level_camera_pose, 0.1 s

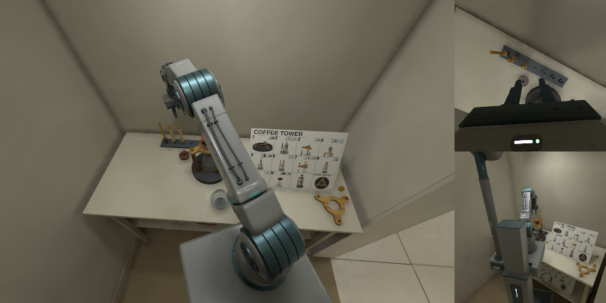R -230 615 720, -7 99 12, 88 0 47, 36. Base. Head -19 52. Camera 861, 0 79 62, 100 0 0
R442654430493599512588500547036 B500500500 E500500

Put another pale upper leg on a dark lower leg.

R437663432493599512588500547036
